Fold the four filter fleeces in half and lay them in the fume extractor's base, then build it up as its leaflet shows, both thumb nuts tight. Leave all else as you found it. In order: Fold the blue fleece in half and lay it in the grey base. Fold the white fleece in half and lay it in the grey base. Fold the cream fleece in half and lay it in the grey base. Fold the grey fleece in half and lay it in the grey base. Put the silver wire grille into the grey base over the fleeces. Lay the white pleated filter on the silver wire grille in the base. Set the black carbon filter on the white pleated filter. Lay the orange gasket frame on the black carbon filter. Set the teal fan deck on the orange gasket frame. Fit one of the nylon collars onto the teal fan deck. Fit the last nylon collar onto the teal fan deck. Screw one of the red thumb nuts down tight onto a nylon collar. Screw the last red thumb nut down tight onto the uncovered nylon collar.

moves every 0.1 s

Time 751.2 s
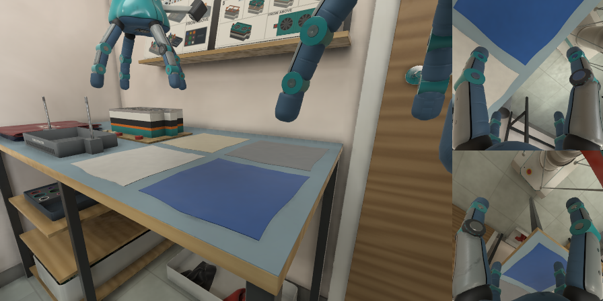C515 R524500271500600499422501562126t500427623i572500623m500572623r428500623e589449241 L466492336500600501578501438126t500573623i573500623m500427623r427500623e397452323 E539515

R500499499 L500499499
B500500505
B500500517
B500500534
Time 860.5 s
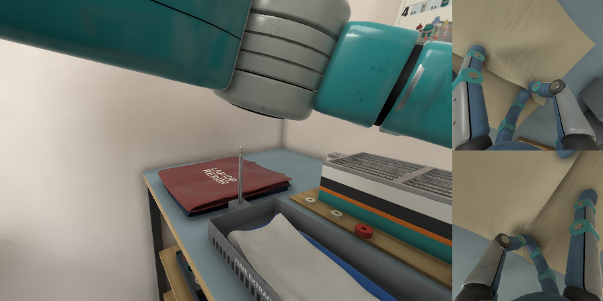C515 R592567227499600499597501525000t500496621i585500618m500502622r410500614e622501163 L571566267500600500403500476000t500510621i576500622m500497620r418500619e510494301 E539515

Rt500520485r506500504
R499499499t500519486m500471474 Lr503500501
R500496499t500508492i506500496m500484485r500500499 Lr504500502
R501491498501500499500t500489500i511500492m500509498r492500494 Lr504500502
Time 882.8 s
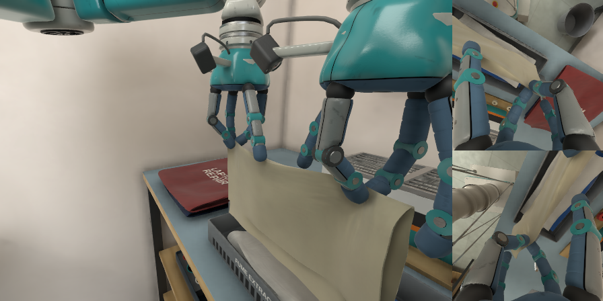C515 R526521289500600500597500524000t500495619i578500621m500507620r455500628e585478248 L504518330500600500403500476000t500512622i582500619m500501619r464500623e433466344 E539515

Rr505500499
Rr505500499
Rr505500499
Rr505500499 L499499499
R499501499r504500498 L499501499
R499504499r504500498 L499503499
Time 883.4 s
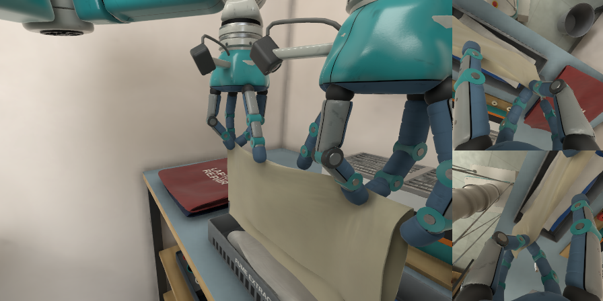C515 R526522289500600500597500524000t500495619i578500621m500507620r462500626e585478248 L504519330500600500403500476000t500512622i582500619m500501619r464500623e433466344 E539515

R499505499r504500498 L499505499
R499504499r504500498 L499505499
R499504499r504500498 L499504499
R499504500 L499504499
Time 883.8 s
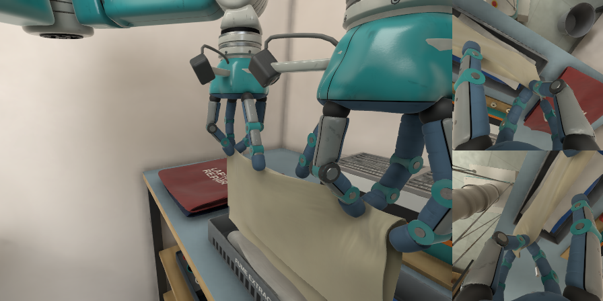C515 R526524289500600500597500524000t500495619i578500621m500507620r467500624e585480248 L504521330500600500403500476000t500512622i582500619m500501619r464500623e433468344 E539515

R499505500 L499505499
R499505499 L499505499
R499504499 L500504499
R499504499 L500504499
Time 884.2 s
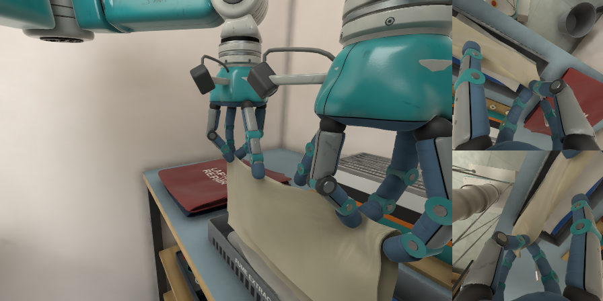C515 R526526289500600500597500524000t500495619i578500621m500507620r468500623e585481248 L504524330500600500403500476000t500512622i582500619m500501619r464500623e433469344 E539515

R499505499 L499504500
R499505499 L499505500
R499504500 L500505500
R500504500 L500504499
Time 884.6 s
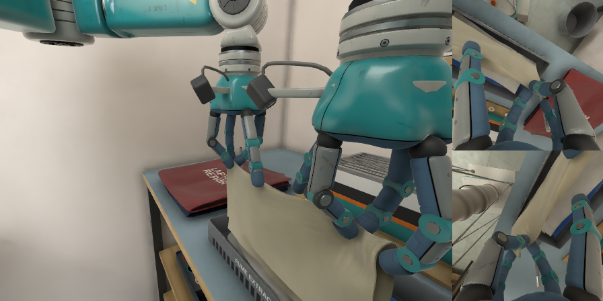C515 R525529289500600500597500524000t500495619i578500621m500507620r468500623e585483248 L504527330500600500403500476000t500512622i582500619m500501619r464500623e433470344 E539515

R500504500 L500504499
R500504499 L500504499
R500505499 L500504500
R501505500 L501504500
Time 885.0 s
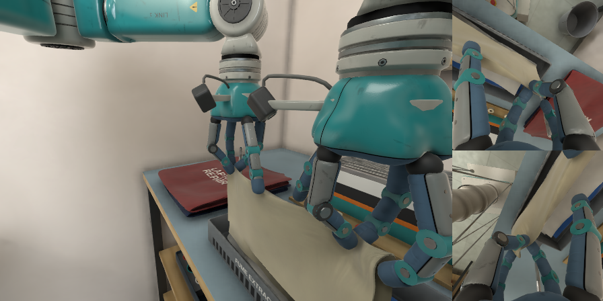C515 R526532289500600500597500524000t500495619i578500621m500507620r468500623e585484248 L504529331500600500403500476000t500512622i582500619m500501619r464500623e434471344 E539515

R501504501 L501504500
R501503501 L501504500
R501504500 L501504501
R501504500 L501504501
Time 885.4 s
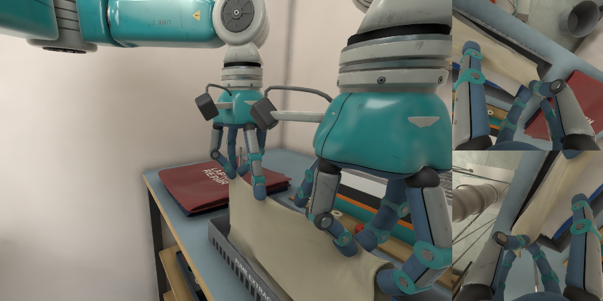C515 R526534289500600500597500524000t500495619i578500621m500507620r468500623e585486247 L505531331500600500403500476000t500512622i582500619m500501619r464500623e434473345 E539515

R502504500 L502504500
R503503501 L502503501
R503503501 L503503501
R503503501 L503503501
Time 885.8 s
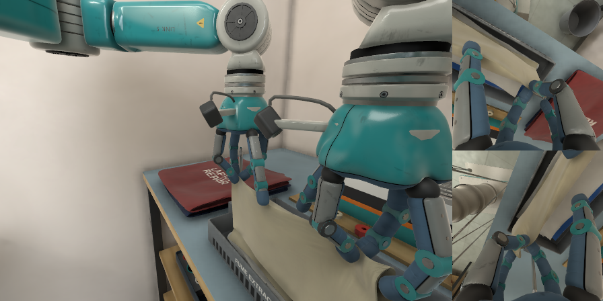C515 R528536290500600500597500524000t500495619i578500621m500507620r468500623e586487247 L506534332500600500403500476000t500512622i582500619m500501619r464500623e435474345 E539515

R503503501 L503503501
R503503502 L503502502e503500501
R503503502 L503502502e503499500
R503502501 L503502501
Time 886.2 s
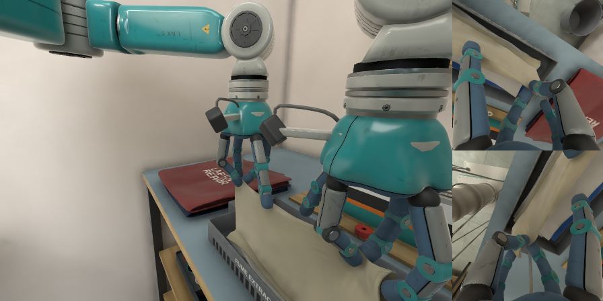C515 R529538291500600500597500524000t500495619i578500621m500507620r468500623e586488247 L508535333500600500403500476000t500512622i582500619m500501619r464500623e437474345 E539515

R503502501 L503503501
R503502502 L503503501
R503503502 L503503501
R503503501 L503502501
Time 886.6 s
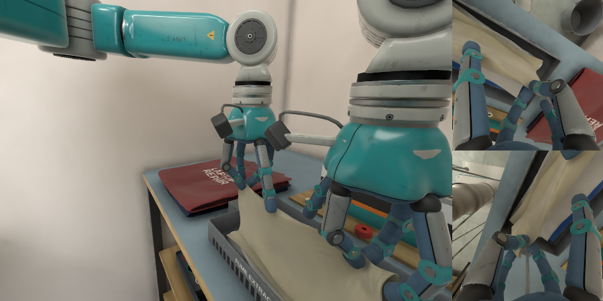C515 R531540292500600500597500524000t500495619i578500621m500507620r468500623e587488246 L509537333500600500403500476000t500512622i582500619m500501619r464500623e438476345 E539515

R503503501 L503502502
R503502501 L503503502
R503502501 L503503501
R503503501 L503502501
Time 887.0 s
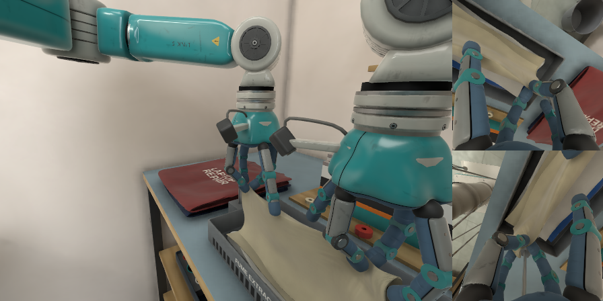C515 R532541293500600500597500524000t500495619i578500621m500507620r468500623e587489246 L511539334500600500403500476000t500512622i582500619m500501619r464500623e440477345 E539515

R503503502 L503502501
R503503502 L503503501
R503502502 L503503502
R503502501 L503503502
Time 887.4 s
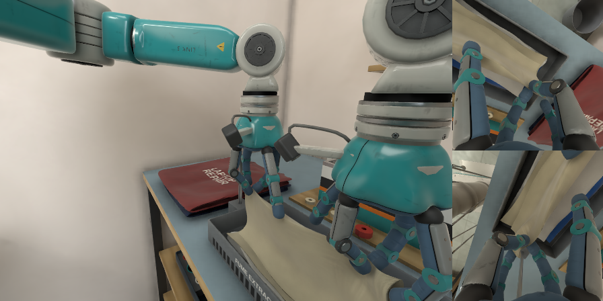C515 R534543294500600500597500524000t500495619i578500621m500507620r468500623e588490245 L512540335500600500403500476000t500512622i582500619m500501619r464500623e441478345 E539515

R503502501 L503502501
R503503501 L503502501
R503503502 L503502502
R503502502 L503503502
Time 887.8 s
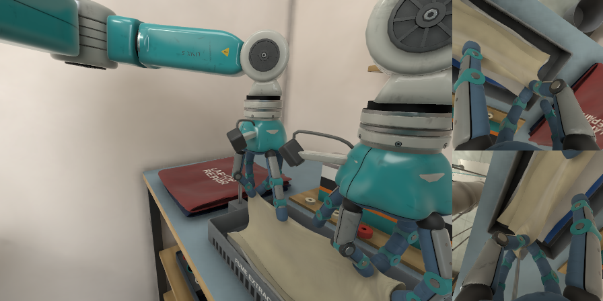C515 R535544295500600500597500524000t500495619i578500621m500507620r468500623e588491245 L514542336499600500403500476000t500512622i582500619m500501619r464500623e443479345 E539515

R503502501 L503503501
R504502501 L503502501
R504503501 L503502501
R503503502 L503502501
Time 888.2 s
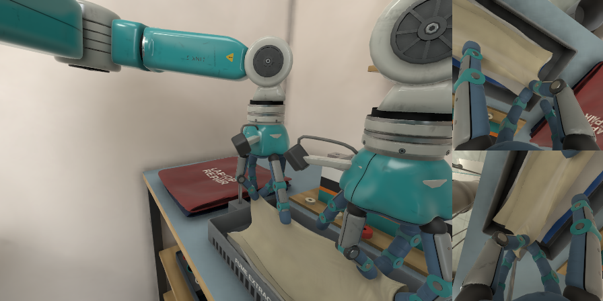C515 R537546295500600500597500524000t500495619i578500621m500507620r468500623e589492244 L515544337499600500403499476000t500512622i582500619m500501619r464500623e444480345 E539515

R503502502 L503502502
R503502501 L504502502
R503503501 L504503501
R503503502 L503503501
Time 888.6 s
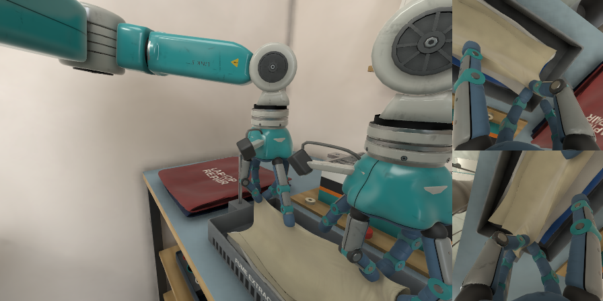C515 R539548296500600500597500524000t500495619i578500621m500507620r468500623e589493244 L517545338500600500403500476000t500512622i582500619m500501619r464500623e446481345 E539515

R503502502 L503502502
R503502501 L503502502
R504502501 L503502501
R504503501 L503502501
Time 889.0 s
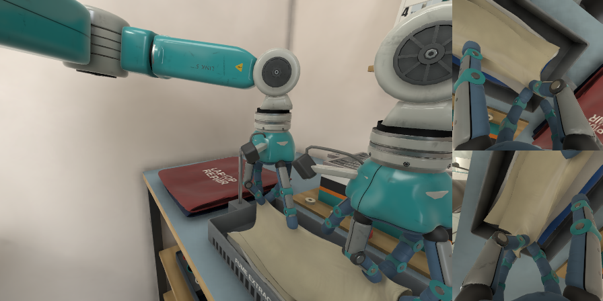C515 R540549297500600500597500524000t500495619i578500621m500507620r468500623e589493244 L519547339500600500403500476000t500512622i582500619m500501619r464500623e448482345 E539515

R503503501 L503502502
R503502501 L503503501
R503502502 L503503501
R503502502 L503502502
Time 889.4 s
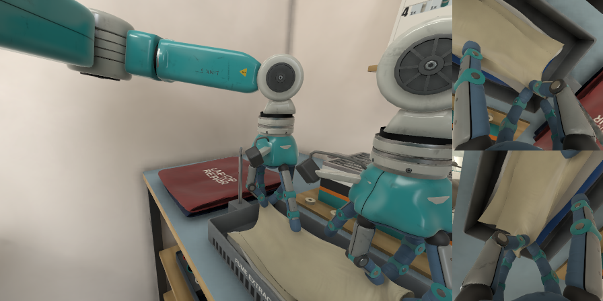C515 R542551298500600500597500524000t500495619i578500621m500507620r468500623e589494243 L520549340500600500403500476000t500512622i582500619m500501619r464500623e449483344 E539515

R503502501 L503502502
R503502501 L503503501
R504503502 L503503501
R503503502 L503502501
